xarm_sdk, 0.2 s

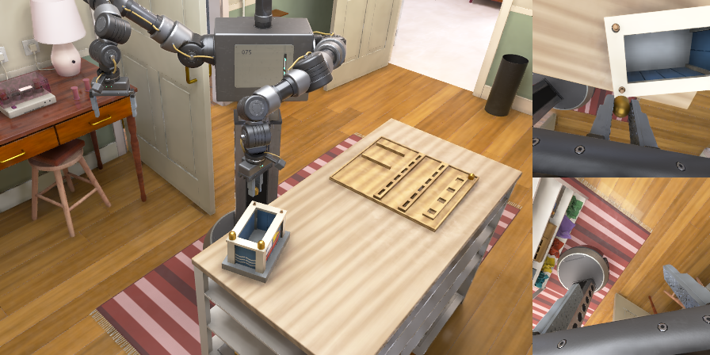R 344 -505 338, 0 0 -100, 0 -100 0, 110. L 578 -53 184, 0 0 -100, 71 -70 0, 21. Base. Camera 1761 -136 1141, -79 8 -61, 8 100 3
right.set_servo_cartesian([344.0, -505.4, 338.0, -180.0, 0.0, 0.0])
right.set_gripper_position(850)
left.set_servo_cartesian([578.1, -53.3, 184.1, 180.0, 0.1, 45.2])
left.set_gripper_position(161)
base.move(0.0, 0.0, 0.0)

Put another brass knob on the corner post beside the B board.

right.set_servo_cartesian([343.9, -506.0, 337.8, -180.0, 0.0, 0.0])
left.set_servo_cartesian([579.6, -53.1, 173.0, 180.0, 0.0, 45.2])
left.set_gripper_position(0)
